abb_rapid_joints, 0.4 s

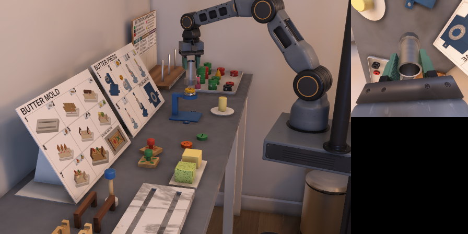R joints 10 32 77 -1 71 -140, 577 -97 1065, 1 -1 -100, 77 64 0, 42. Torso joints 514. Base. Camera -128 1602 1538, 39 -85 -36, -91 -42 0
MoveAbsJ [10.3,31.5,77.1,-0.7,70.9,-139.9], vmax, fine, tool0;
g_MoveTo 42.5;
Set_torso [514.1];
Set_base [0.0,0.0,0.0];

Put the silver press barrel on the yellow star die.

MoveAbsJ [-0.4,21.2,86.0,-0.5,72.7,-161.2], vmax, fine, tool0;
g_MoveTo 31.8;
